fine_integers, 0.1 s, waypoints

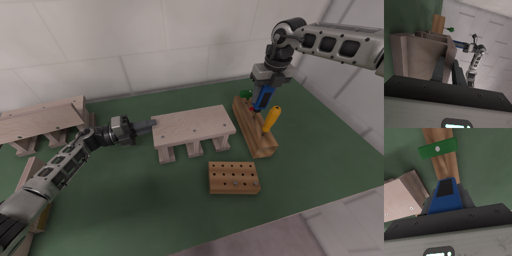R 564 -237 165, 0 0 -100, 15 -99 0, 42. L 487 137 107, 31 -95 0, 0 0 100, 18. Base. Head 0 50. Camera 117 0 535, 64 1 -77, 1 -100 0
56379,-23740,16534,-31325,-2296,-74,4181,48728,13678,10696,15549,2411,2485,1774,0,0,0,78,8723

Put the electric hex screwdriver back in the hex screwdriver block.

56359,-23740,15716,-31327,-2364,35,3165,48650,13656,10298,15606,2384,2407,36,-8,-5,-1,258,8711
